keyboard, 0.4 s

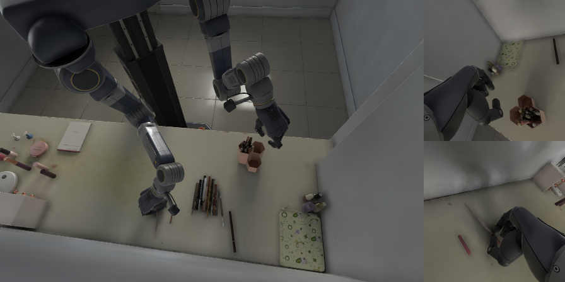R -255 846 137, 4 99 -10, -92 0 -38, 0, tips 18 36 105, 19 54 107, 6 44 74, -10 40 66, -21 39 59. L 141 627 319, 0 100 0, -61 0 79, 10, tips 17 -29 107, 18 -65 108, 6 -43 74, -10 -40 66, -22 -39 60. Camera 841, -5 89 45, 100 5 0

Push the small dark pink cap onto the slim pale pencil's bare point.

R> d1 r11 thumb 0 1 0 middle 0 0 -4 ring 0 0 -4 little 1 1 -3
